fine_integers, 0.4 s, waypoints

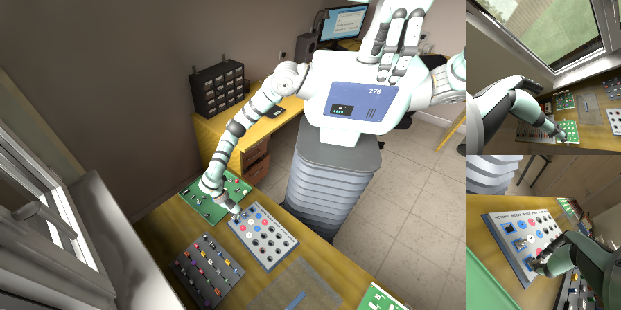R 348 -355 59, 0 0 -100, 30 95 0, 3, tips 13 26 105, 14 45 106, 6 38 53. L 399 -79 740, 0 0 -100, -100 0 0, 81, tips 13 10 103, 18 -89 104, 3 -90 105. Base. Camera 777 -187 875, -67 -25 -70, -30 95 -5
34837,-35482,5883,4844,31034,-24,315,1264,2569,10471,1437,4505,10609,572,3782,5315,39925,-7874,73997,22218,-22185,-45,8060,1276,1033,10331,1780,-8902,10426,344,-8951,10525,0,0,0

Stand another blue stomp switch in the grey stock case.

35118,-34507,5408,5117,31002,-12,0,1375,3567,10170,1554,3570,10301,572,3784,5304,39911,-7908,73977,22216,-22184,-28,8060,1276,1033,10331,1780,-8902,10426,344,-8951,10525,-6,8,1
